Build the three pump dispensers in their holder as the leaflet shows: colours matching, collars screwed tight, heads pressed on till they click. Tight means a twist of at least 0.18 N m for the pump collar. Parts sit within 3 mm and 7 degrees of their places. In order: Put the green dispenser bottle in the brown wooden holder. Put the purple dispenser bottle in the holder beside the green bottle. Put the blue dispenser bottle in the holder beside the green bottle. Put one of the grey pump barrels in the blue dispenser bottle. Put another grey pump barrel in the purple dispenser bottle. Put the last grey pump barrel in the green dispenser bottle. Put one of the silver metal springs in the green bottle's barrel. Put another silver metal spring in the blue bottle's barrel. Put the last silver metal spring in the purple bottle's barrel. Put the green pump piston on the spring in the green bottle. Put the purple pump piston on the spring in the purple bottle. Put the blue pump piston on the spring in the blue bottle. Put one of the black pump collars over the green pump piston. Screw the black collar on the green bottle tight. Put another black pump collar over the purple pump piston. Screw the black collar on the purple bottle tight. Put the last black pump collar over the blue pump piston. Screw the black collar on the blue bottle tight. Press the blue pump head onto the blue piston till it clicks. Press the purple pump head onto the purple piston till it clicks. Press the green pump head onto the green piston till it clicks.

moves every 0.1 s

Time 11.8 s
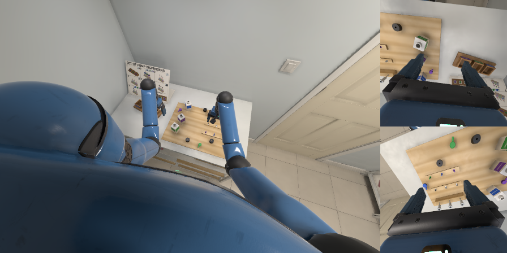C561 R542677353500600500408500540094e550635275 L445678377500600500408500540094e452644301

L500500500500500500494
R503498496502500499500 L504504499500501500500
R508495490506500498500 L511511497500503500482
R513493483510500496500 L519520493500505500500
R518490477513500494500 L525527491500507500488
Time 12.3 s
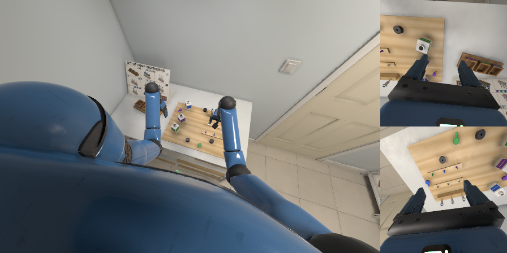C561 R546675348505599511408500540094e551640267 L451685375500600500411500545072e454646298

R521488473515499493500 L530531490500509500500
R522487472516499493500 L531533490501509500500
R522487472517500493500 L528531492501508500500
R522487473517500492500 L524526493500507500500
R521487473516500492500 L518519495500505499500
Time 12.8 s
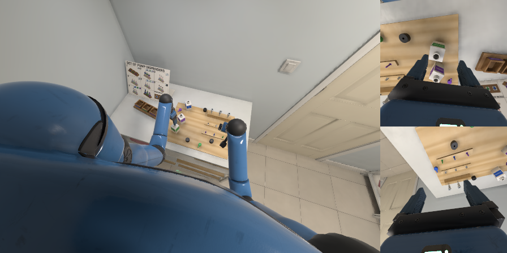C561 R558667333517589541408500539094e553650240 L466701371499600500419500558072e458648292

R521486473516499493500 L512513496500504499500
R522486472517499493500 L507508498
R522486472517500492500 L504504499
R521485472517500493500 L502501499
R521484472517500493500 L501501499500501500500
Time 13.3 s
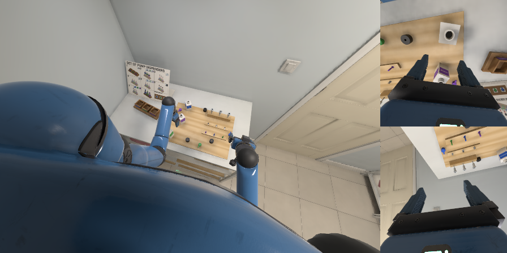C561 R570659318527569567408499538094e555650208 L469705370500600500420500561072e459648291

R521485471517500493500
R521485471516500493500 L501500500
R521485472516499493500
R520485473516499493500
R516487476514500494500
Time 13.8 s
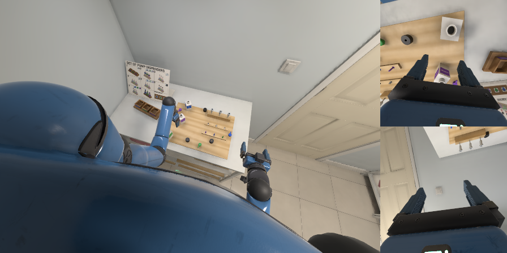C561 R581651302533543584407500537094e545639178 L469705370500600500421500561072e459648291

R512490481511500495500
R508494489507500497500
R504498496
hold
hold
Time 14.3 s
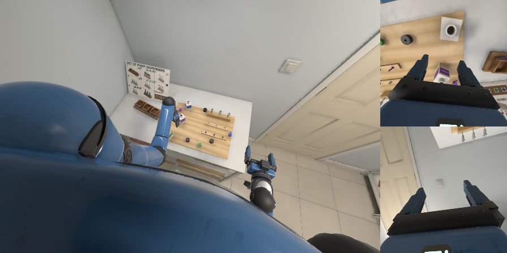C561 R584649298535534587407500537094e535634172 L469705370500600500421500561072e459648291

L499499499
L492499492500499500500
L484500485500498500500
L479500479500497500500
L478500478500497500500
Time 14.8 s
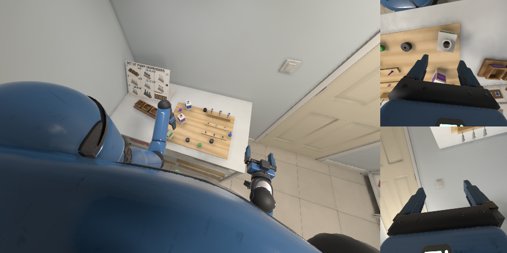C561 R584649298535534587407500537094e535634172 L462705363500600500419500558072e457650285

L482500482500497500500
L488500488
L493500493
L496500496
L498500498500499500500
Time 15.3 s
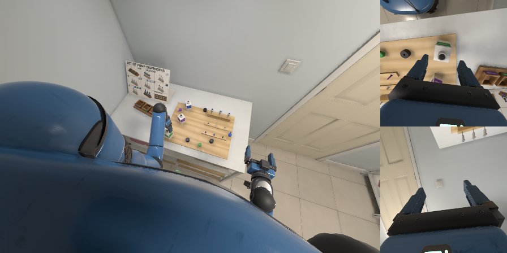C561 R584649298535534587407500537094e535634172 L457705358500600500418500557072e456651278

L499500499
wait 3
L500500500
hold
hold
L502508498500500500491
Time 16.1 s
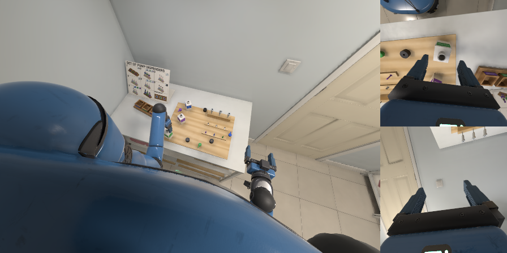C561 R584649298535534587407500537094e535634172 L457705358500600500417500556072e456651278

L503517497500500500490
L502522498
L501522500
L501521500
L500519500
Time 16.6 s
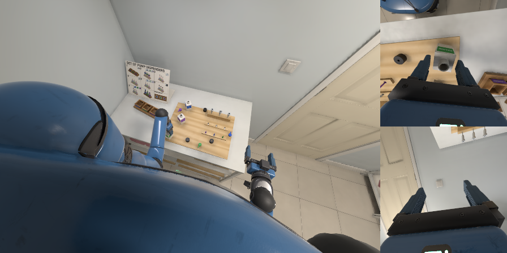C561 R584649298535534587407500537094e535634172 L458717357500600500417500556062e456651278

L500514500
L500508500
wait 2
L500500500500500500460
L500500500500500500460
L500500500500500500460
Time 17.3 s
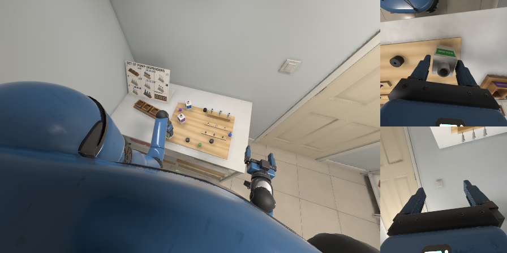C561 R584649298535534587407500537094e535634172 L458720357500600500417500556062e456651278

hold
L500500499500500500460
L500499499500500500460
L500499500500500500490
L500500500500500500490
L500500500500500500490
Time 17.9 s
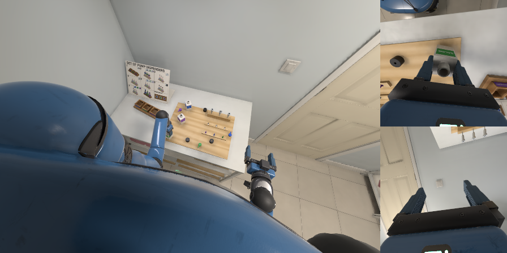C561 R584649298535534587407500537094e535634172 L458720357500600500417500556048e456651278

hold
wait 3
L498486500
L492475500500497500500
L475477499500486500500
L457485497500475500500
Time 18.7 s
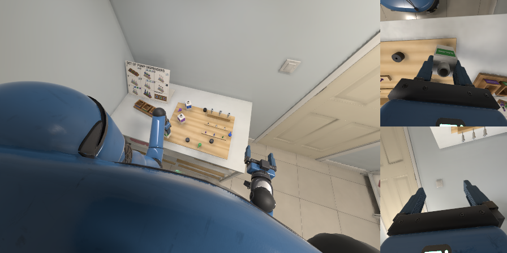C561 R584649298535534587407500537094e535634172 L452713357500600500412500548048e455651277

L448489496500471500500
L445489496500471501500
L445490497499470501500
L446490497499470501500
L447490497500471501500
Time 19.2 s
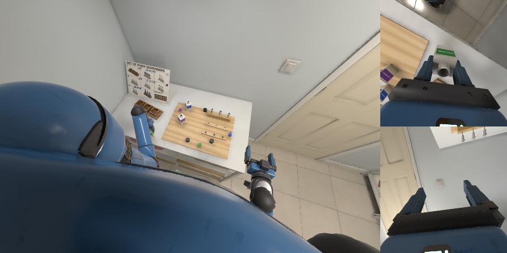C561 R584649298535534587407500537094e535634172 L423707355501600500400501494048e451650280

L446489497500470501500
L446490497500470501500
L446490497500470500500
L446490497500471500500
L446489497499471501500
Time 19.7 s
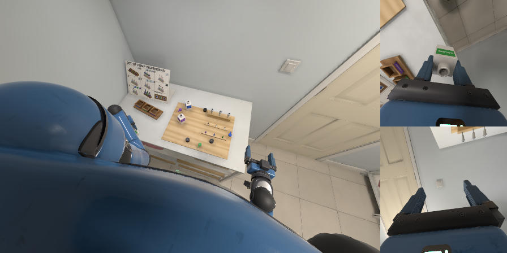C561 R584649298535534587407500537094e535634172 L394702353501600501419501441048e440647288

L447489496499470501500
L447489496500470501500
L447490497500471501500
L446489497500471500500
L447489497500472500500
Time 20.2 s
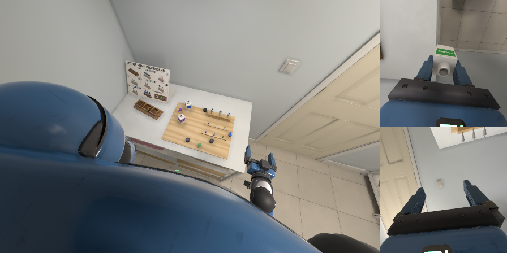C561 R584649298535534587407500537094e535634172 L367697351500600500459500409048e422639297

L451490497500473501500
L461492497500478501500
R501500500 L472494498500484501500
L485496499500492501500
hold
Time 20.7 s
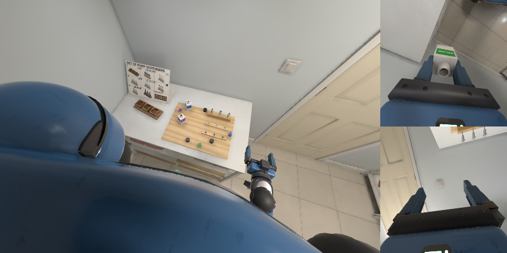C561 R584649298535534587407500537094e535634172 L345693350500600499499499400048e409630302

hold
hold
B500500499
B500503492
B499508480
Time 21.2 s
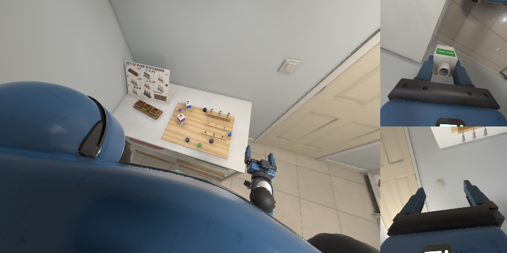C561 R584649298535534587407500537094e534634172 L345692350500600499499499400048e409630303

B498514465
B498519453
B498524442
B497527434
B497528430
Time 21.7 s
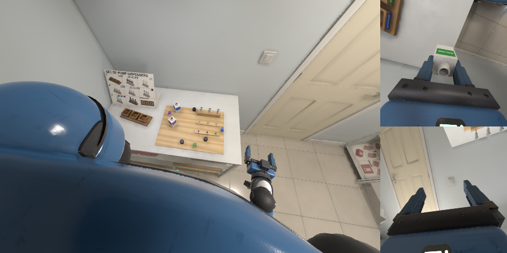C561 R584649298535534587407500537094e535634172 L345692350500600500499500400048e409630302

B498529428
B498528430
B498525435
B498522444
B498518454
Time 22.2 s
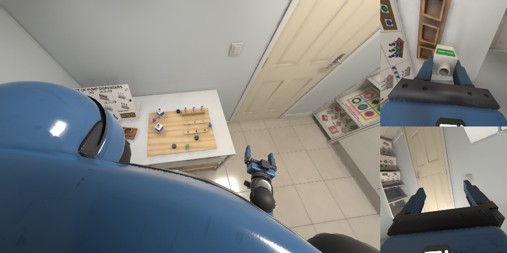C561 R584649298535534587407500537094e536634172 L345693350500600499499499400048e409630302

L500499499501500500500 B498513467
B499507481
hold
hold
L502498500
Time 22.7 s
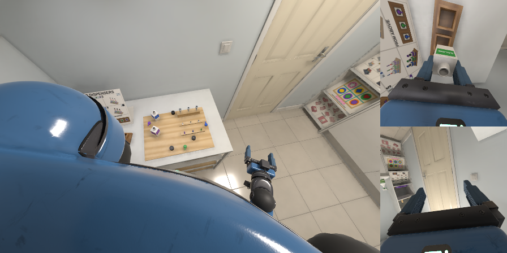C561 R584649298535534587407500537094e535634172 L345693350500600500499500400048e409630302

hold
hold
hold
R499501500 L499502500
R500508500e500508500 L500507500e500508500
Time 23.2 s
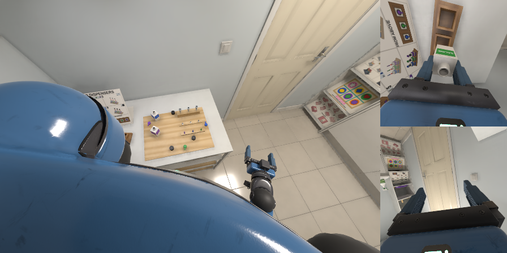C561 R584649298535534587407500537094e536634172 L345693350500600500499500400048e409630302

R501517499e500517500 L501515500e500517500
R501521500e500522500 L501521499e500522500
R500520500e500521500 L500520500e500521500
R500517500e500519500 L500517500e500519500
R500510500e500512500 L500510500e500512500
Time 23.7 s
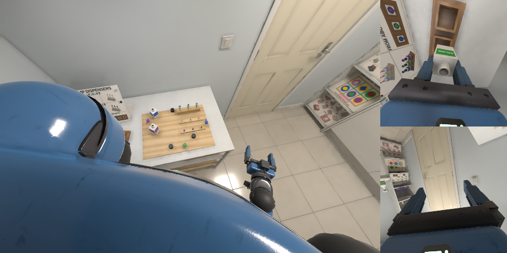C561 R584649298535534587407500537094e535634172 L345693350500600500499500400048e409630302

hold
hold
hold
hold
hold
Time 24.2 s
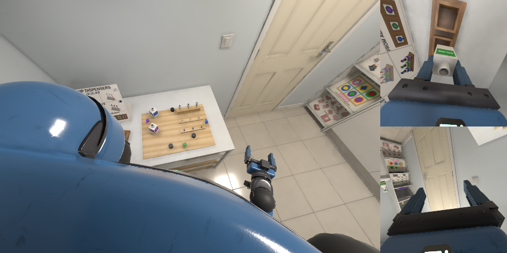C561 R584649298535534587407500537094e535634172 L345692350500600500499500400048e409630302

L502504502
L503507504
L503506503
L502504502
L502502501
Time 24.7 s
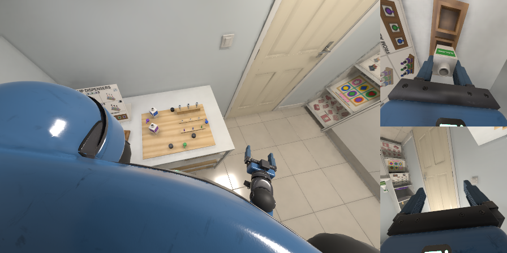C561 R584649298535534587407500537094e535634172 L346695351500600500499500400048e409630302

L501501501
hold
hold
hold
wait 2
L502505501
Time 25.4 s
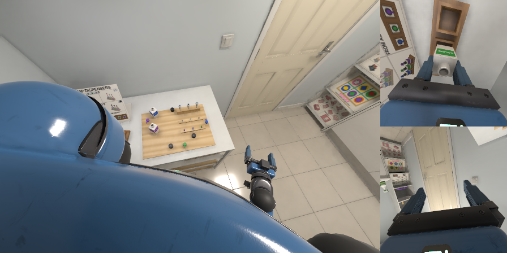C561 R584649298535534587407500537094e535634172 L346696352500600500499500400048e409630302

L504511501
L503514501
L501514500
L500514500
L500514500
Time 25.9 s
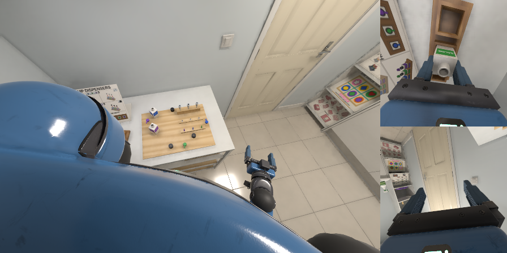C561 R584649298535534587407500537094e535634172 L347703352500600500499500400048e409630303

L500510500
L500506500
hold
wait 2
L500500500500500500515
hold
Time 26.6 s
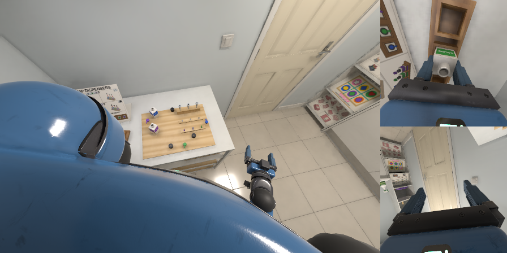C561 R584649298535534587407500537094e535634172 L347706352500600500499500400048e408629304

hold
hold
hold
hold
L500494500
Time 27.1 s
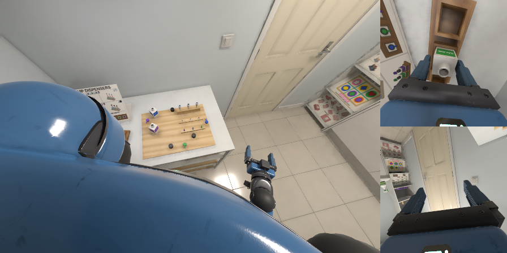C561 R584649298535534587407500537094e535634172 L347706352500600500499500400063e408629304

L500482500
L506475500499505499500
L518473501499512499503
L532478503500521500508
L544487506500530500500
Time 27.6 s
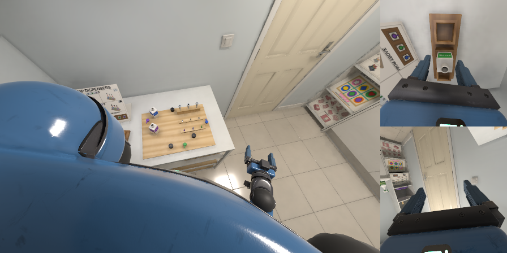C561 R584649298535534587407500537094e535634172 L357694353500600500475500403063e416634301

L552494506500535500510
L554496506500537499500
L553497506499537499500
L553497507499537500500
L553496506500537499500
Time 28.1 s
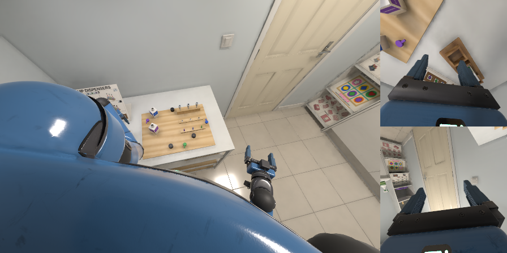C561 R584649298535534587407500537094e535634172 L386691357499600500419499441073e433644295

L553496506500537499500
L553496506500537499500
L553496506500536499500
L553496506500536500500
L553496507500536500500
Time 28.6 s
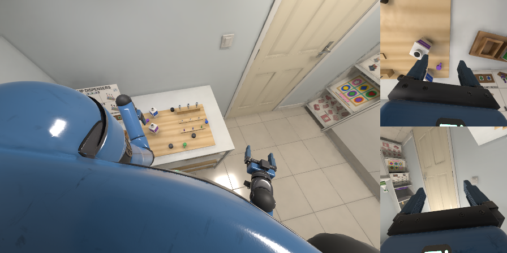C561 R584649298535534587407500537094e535634172 L415689360499600500400499507073e445648289

L548500506499533499500
L540509505500528499500
L527515503500519499500
L512517501500508499500
L503514500
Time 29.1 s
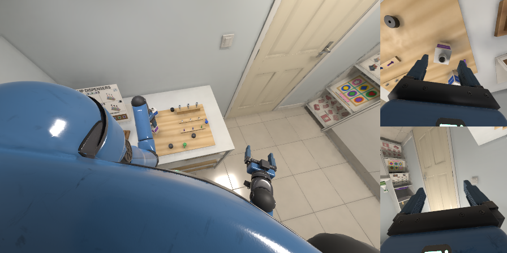C561 R584649298535534587407500537094e535634172 L430695362500600500409500543073e450649286

L500509500500500500500
L499505500
L500503500
hold
L500500500
hold
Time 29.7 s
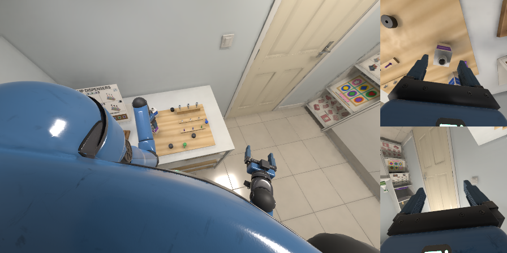C561 R584649298535534587407500537094e535634172 L430697362500600500409500542073e451649285

hold
hold
hold
L502506502500501500490
L504513503
L504517502
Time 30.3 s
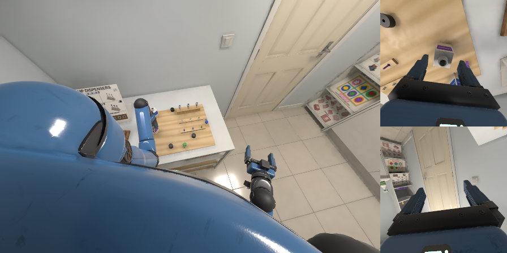C561 R584649298535534587407500537094e535634172 L431701363500600500410500543070e451649286

L502518501
L500517500
L500514500
L500510500
L500506500
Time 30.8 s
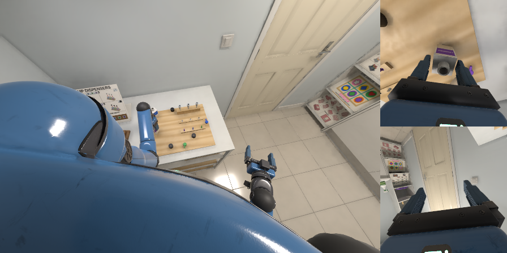C561 R584649298535534587407500537094e535634172 L432708363500600500410500543063e451649286

hold
hold
L500500500500500500460
L500500500500500500460
L500500500500500500460
L500499500500500500460
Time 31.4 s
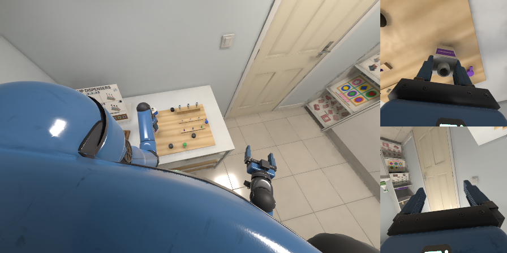C561 R584649298535534587407500537094e535634172 L432709363500600500410500543048e451649285

L500499500500500500490
L500500500500500500490
L500500500500500500490
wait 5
L499487499
L495476499500497500500
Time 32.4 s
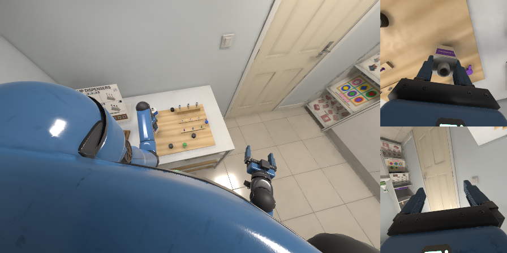C561 R584649298535534587407500537094e535634172 L431705363500600500410500543048e451649285

L481477497500483500500
L467483494500469500500
L459487493500462500500
L456489492500460500500
L455489492500460500500
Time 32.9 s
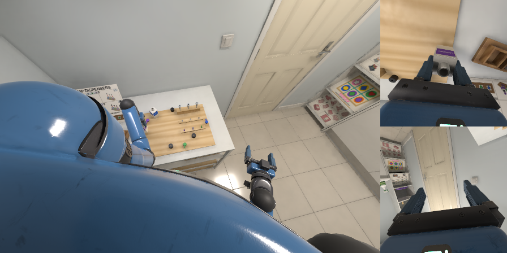C561 R584649298535534587407500537094e535634172 L414698360500600500401500489048e446649287

L456488492499460500500
L457488492499460501500
L457488492500460501500
L456489492500460500500
L456489492500460500500
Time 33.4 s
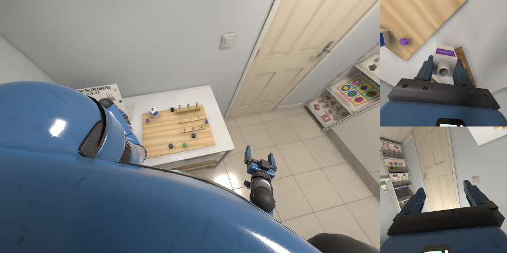C561 R584649298535534587407500537094e535634172 L387691355501600500443500418048e436646292

L456488492500460500500
L458490493500462501500
L465499494500469501500
L475510496500477500500
L488514498500488500500
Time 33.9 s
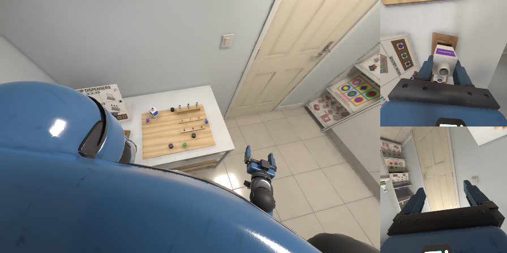C561 R584649298535534587407500537094e535634172 L369691352501600500497500400048e425641296

L497514499
L500510500
L501506500
L501503500
L500502499
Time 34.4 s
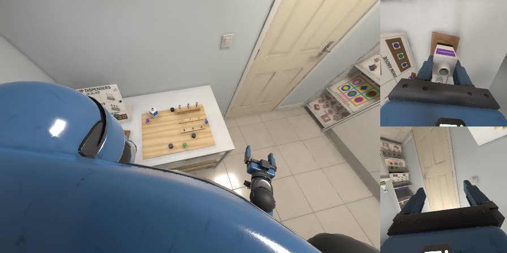C561 R584649298535534587407500537094e535634172 L368695352501600500498500400048e425641296

hold
L500500500
hold
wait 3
L501505500
L501511500
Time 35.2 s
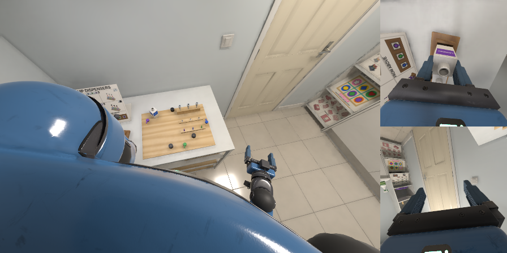C561 R584649298535534587407500537094e535634172 L368696352501600500498500400048e425641296

L501515500
L500515500
L500514500
L500513499
L500510499
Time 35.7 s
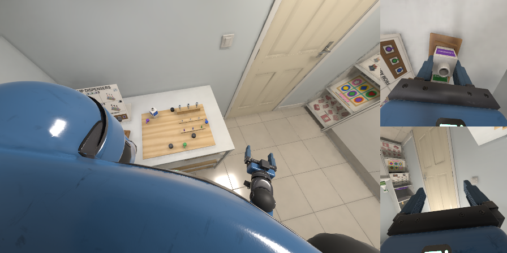C561 R584649298535534587407500537094e535634172 L369705352501600500498500400048e425641296

L500506500
L500502500
hold
hold
L500500500499500500515
hold
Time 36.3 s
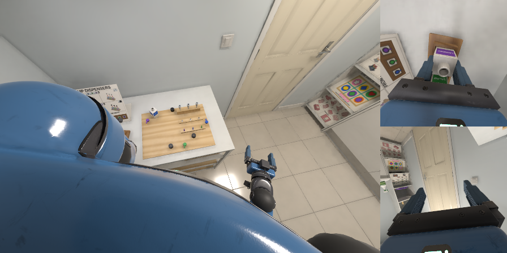C561 R584649298535534587407500537094e535634172 L368706352500600500498500400048e425641296

L500500500500500500500
hold
hold
hold
L500493500
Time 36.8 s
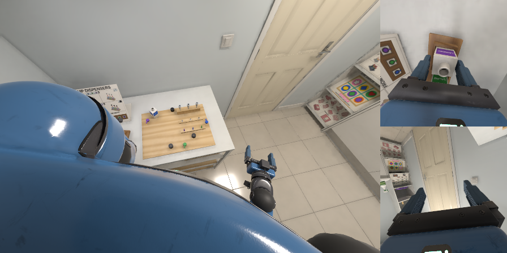C561 R584649298535534587407500537094e535634172 L368706352500600500498500400063e425641296

L500482500
L502471501
L505463503500501500500
L514469511500505502503
L526485523501511505500
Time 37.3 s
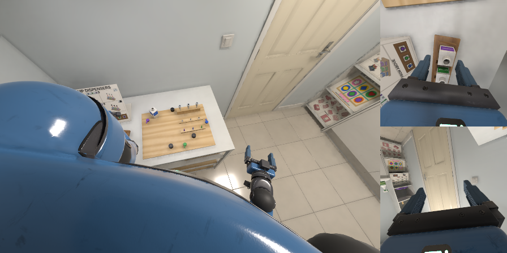C561 R584649298535534587407500537094e535634172 L371692354499600500495500400063e427641297

L536498531501514506506
L539503534501515507500
L540505534502516507503
L540505534502516507500
L539504534502515507500
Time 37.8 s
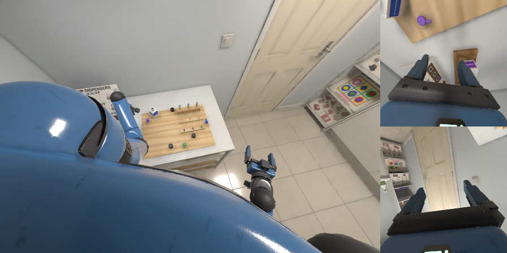C561 R584649298535534587407500537094e535634172 L394693374485599506464500407072e438644299

L539504534503515506500
L540504535504516505500
L540504535505516505500
L539503535505515506500
L537503533504514505500
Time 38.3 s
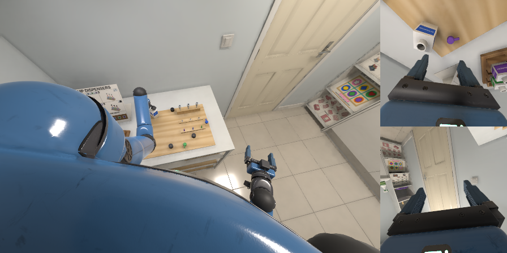C561 R584649298535534587407500537094e535634172 L416695393477596518438500421072e446643304

L530502526503512504500
L521502518503508503500
L513501511502505502500
L507500506
L503500503501501500500
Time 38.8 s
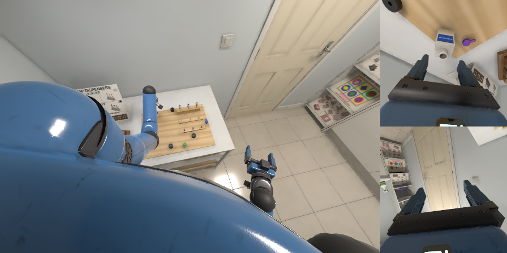C561 R584649298535534587407500537094e535634172 L425696401476594524430500429072e450642307

L502500502501501500500
hold
hold
hold
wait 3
L500507500500499500491
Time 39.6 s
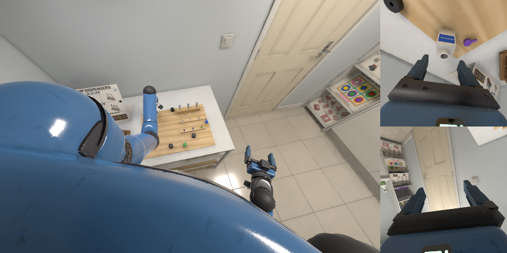C561 R584649298535534587407500537094e535634172 L425696401476594524429500429072e450642307

L500514499500498500500
L500518499
L500518500500499500500
L500516500
L501513500
